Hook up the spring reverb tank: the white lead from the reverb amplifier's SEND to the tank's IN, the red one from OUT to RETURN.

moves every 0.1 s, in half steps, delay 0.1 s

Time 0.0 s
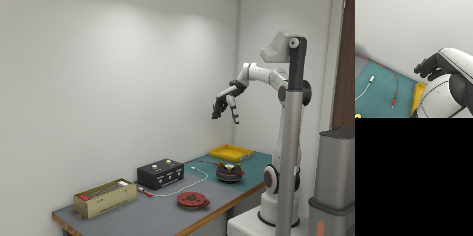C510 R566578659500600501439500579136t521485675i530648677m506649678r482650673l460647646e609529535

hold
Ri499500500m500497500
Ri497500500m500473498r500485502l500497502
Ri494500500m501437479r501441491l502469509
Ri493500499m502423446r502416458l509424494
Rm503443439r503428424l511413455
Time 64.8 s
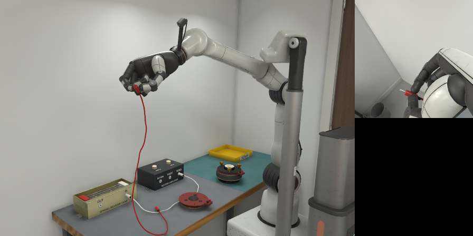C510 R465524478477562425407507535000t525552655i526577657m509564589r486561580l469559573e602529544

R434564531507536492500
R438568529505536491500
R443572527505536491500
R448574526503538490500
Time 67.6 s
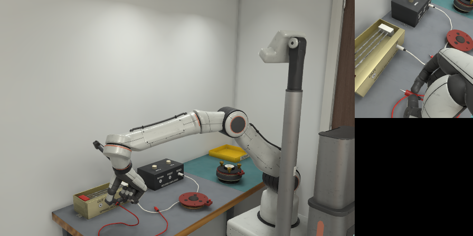C510 R443633518460591502561525575000t525552655i526577657m509564589r486561579l468560572e548555524

R505508507t500505498i501495498m500501500
Rt500504498i501496498
Rm500500501
Rl501499501
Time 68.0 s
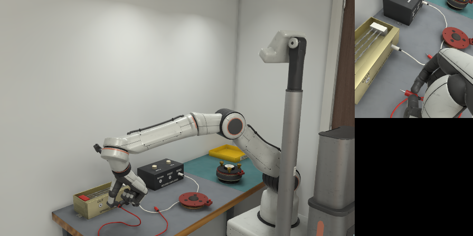C510 R444636520462592504566524571000t525552655i526577657m509564589r486561579l468560572e547556524

Rr500500501
hold
R503498499
hold
hold
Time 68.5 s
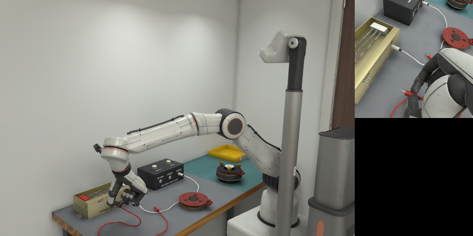C510 R444636520462592504566524572000t525552655i526578657m509564590r486561580l469559573e547556524

hold
R491504511497500498500t501507497i501494497m500500501r500499500l501500501
R477514524496500495500t501510495i502491495l501500500
R464526539494500494500t501512494i502489494r500500499
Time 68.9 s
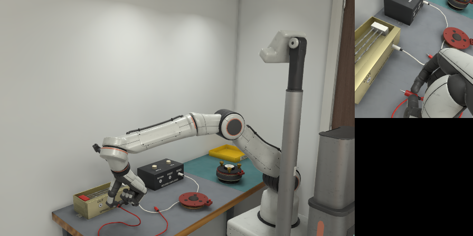C510 R442637522464593502566524571000t525552655i526577657m509564590r486560581l469559574e544558525

R455532546492500493500t501514493i502487492m500500499
R453532547492498493500t502516492i503485491
R459528539494498494500t502518491i503483490l500501499
R473520528t502520489i502481488
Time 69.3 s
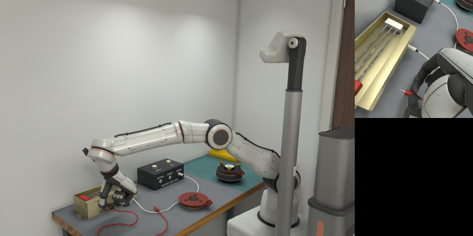C510 R433643530469595498567524570000t525552655i532577657m509564590r486561580l469559573e536567528

R483512518t504522487i496480486
R492504509t506522487
Rt507518490i502483489m500501499r499501499
Rt505514493i501487492m500501497r499502498l500501498
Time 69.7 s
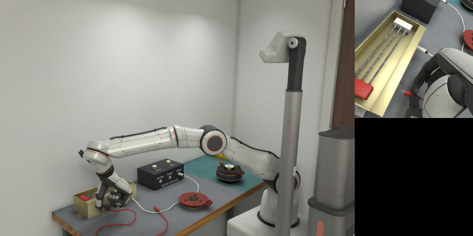C510 R430646534469595497567524570000t523552655i526577657m509564589r486561580l469560572e532573530

Rt505510495i502491495m500501498l500500499
Rt505512494i502489494r500500499
R503498499501500503500t505514493i503487493m500500501l501499501
R502498501502500504500i503487492r500499501
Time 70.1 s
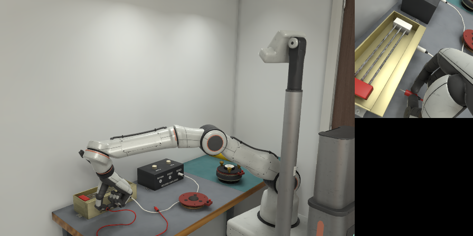C510 R430646533468595497567524570000t525552655i526577657m509565587r486562578l468560571e532572530

R502498501506500506500
R502498501507500508500t502514492
R502498501505500507500
R501498503504500505500t502516491i502485491m500499501
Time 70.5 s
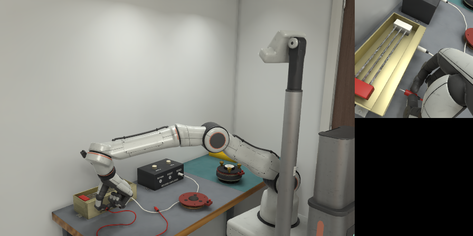C510 R429646534464593501566525571000t526552655i528577657m509565588r486561579l468559572e534569529

R500500504t501514492i501487492
R497498505
R495496509t502514492i497486491
R495498509t504515492i502487492
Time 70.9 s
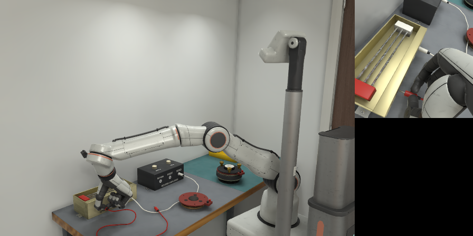C510 R428646535463593502565524572000t524551655i526577657m509564589r486561579l468559572e534570529

hold
R497498505t504518490i503484490
Rt505521489i504482489
Rt505524487i503479486
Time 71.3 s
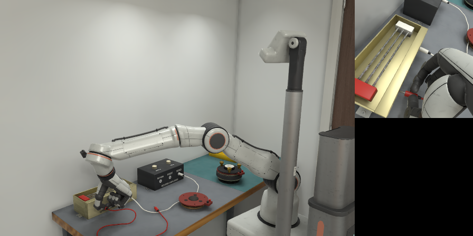C510 R428646535463593502565524572000t524552654i532577658m509564589r486561579l468559572e534571529

Rt506526485i499476482
Rt506524486i504475482
Rt506521489i504479486m500501498r500501498l500501499
R505498498t505516492i503483489m500501497
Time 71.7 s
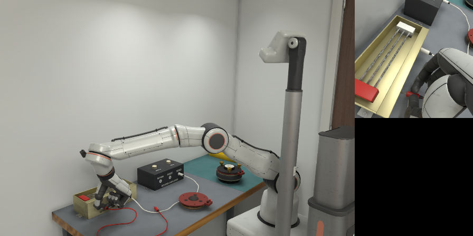C510 R427646536463593502565524572000t524553654i526578658m509564589r486561579l468560572e533571529

R510498494t505514493i503486491m500501498
R512498491m500500501
R515498490i499485490r500500501l501499501
R512498491
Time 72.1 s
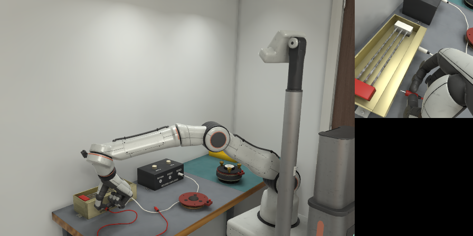C510 R429646534463593502565524572000t525553654i529578658m509565588r486562578l468560571e535569529

hold
Ri503486492
hold
R503498502
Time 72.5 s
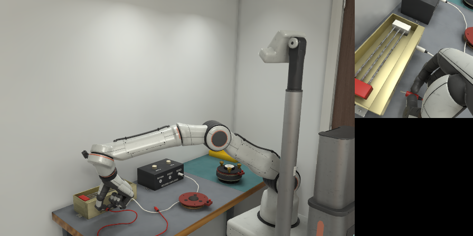C510 R430646533463593502565524572000t527552655i529577657m509565588r486562579l468559572e535568528

hold
hold
hold
R502498501498502499500
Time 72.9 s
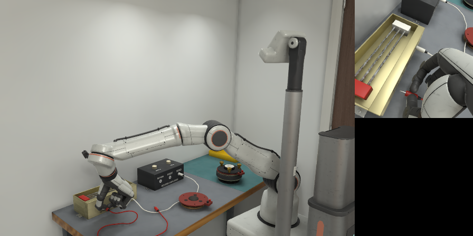C510 R430646533463593502565524572000t527552655i529577657m509565588r486562579l468559572e535568528

R499498502498506496500
R495496504497510494500
R495496504492510493500t502516491i500485490
R497498505494508494500
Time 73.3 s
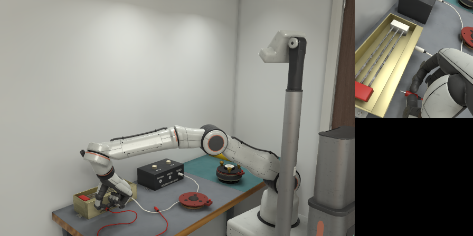C510 R429646534467594501571524567000t526552655i529577657m509565588r486562579l468559572e531574529

R500498504496506495500t503520489i501482488
R498500503t504523487i503480487m500499501
R496498507
R496498507t503518490i503484490m500500499r499500499l500501499
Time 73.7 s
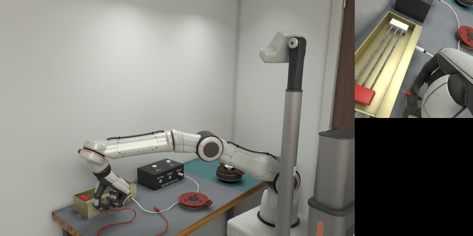C510 R428646535470595500573523564000t527552655i526577657m509564589r486562579l468559572e528579530

R494496506t502515492i503487493
Rm500501499l501500500
R500498504501500503500t502517491i503486492m500500501
Rt503520489i503483489r500500501l501499501
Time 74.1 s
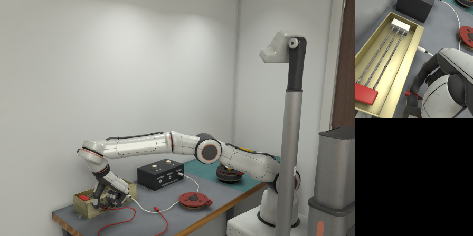C510 R427646535469595500573524564000t526552655i528577657m509565588r485562578l468560571e528581530

Rt504522487i503480486
Rt504525485i505478485
Rt503522487i504480487
Rt504527484i505477484
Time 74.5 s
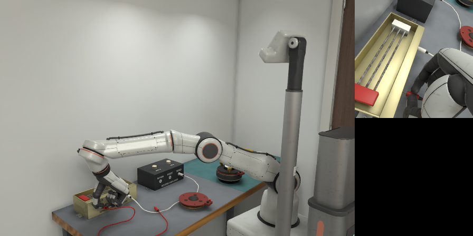C510 R427646535469595500573524564000t526552655i526577657m509564589r485561579l468559572e528580530

R505498498t505529482i506474482
R510498494t505530481i506473480
R515498490i506474482
R515496490t504526485i505477485m500500499r500501498l501501499
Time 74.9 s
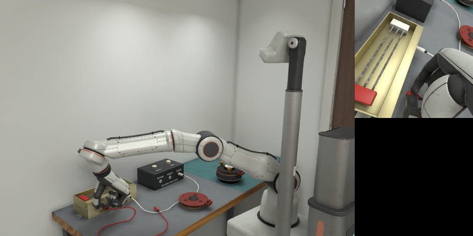C510 R428646535469595500573524564000t526552655i526577657m509564589r485561579l468559572e529579530

R511496493t503522488i504481488m500501497r500501497l500501498
Rt502517491i503485491
R503498499t502515492i502487492m500500499r500500499
Ri503487492m500499501r500500501l501500501
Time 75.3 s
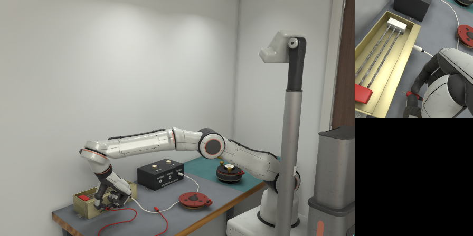C510 R430646533469595500573524564000t526552655i526577657m510565586r486562577l468560570e530576529

hold
R502498501502500501500
R502498501503500502500m500500502r500500501l501499501
R503500502506498506500
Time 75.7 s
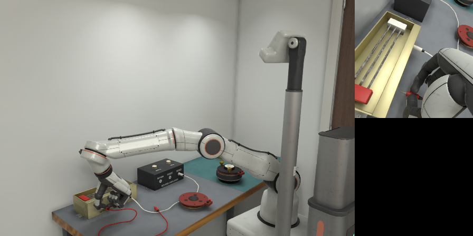C510 R430646533468595501573524565000t526552655i527577657m510564587r486562578l468560571e530576529

R503500502508498509500
R503500502511498513500t502516491i502485491l501500501
R501500503513496517500t502519489i502483489
R501500503513496514500t502522487i502480487
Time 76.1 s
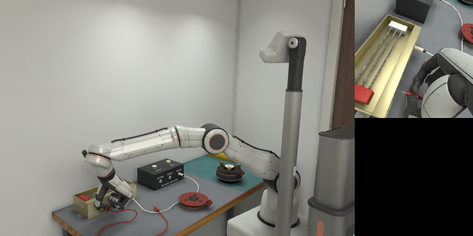C510 R429646534459591508569525568000t526552655i530577658m510564589r486562579l469560572e535569528

R502500501510498510500t503525485i501477484
R502500504508498507500
R502498504504498505500t502522488i503479486m500500498r499500498l500501499
R498496503t502518491i503483490m500501498r499501498
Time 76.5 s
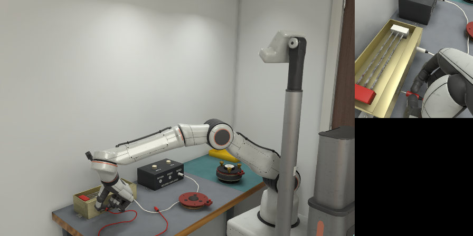C510 R428647535454588512566525571000t525552655i527577657m510564589r486562579l469560572e537566527

R497498505t501515492i502485491r500500499l500500499
R495500509m500500501l501499500
R495498509
hold
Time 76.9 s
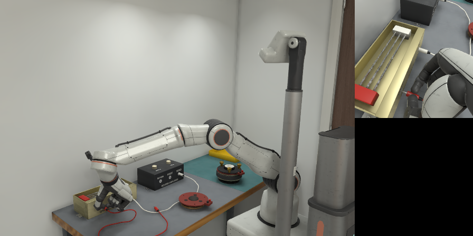C510 R427647536454588512566525571000t525552655i526577657m510565588r486562578l468560571e537567527

Rt502516492i503484491r500500501l501500501
hold
hold
hold
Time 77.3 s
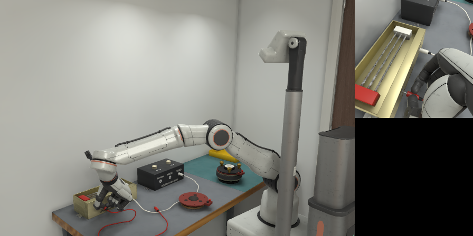C510 R427646536454588512566525571000t525552655i526577658m510564588r486562579l469560572e536567527

hold
hold
hold
hold
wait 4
